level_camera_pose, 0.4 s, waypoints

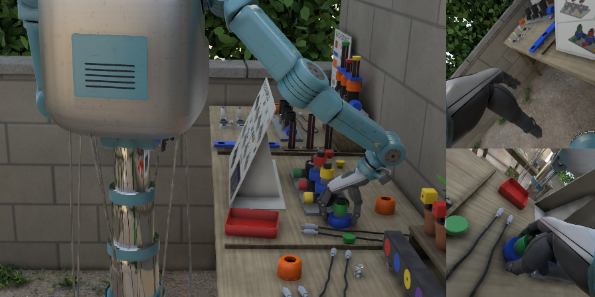R 318 650 1459, 0 100 0, -95 0 31, 56, tips 15 11 125, 21 82 126, 4 82 125. L -163 576 1837, 0 100 0, -12 0 -99, 96, tips 15 12 123, 21 -106 124, 4 -106 125. Base. Camera 670, 1 31 95, 100 -2 0
R579663615500600500405500531056t500500500i500500500m500500500 L459644709500600500488500401096t500500500i500500500m500500500 B500500500

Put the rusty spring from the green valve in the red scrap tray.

R579663615500600500405500531069t500494500i500506500m500507500
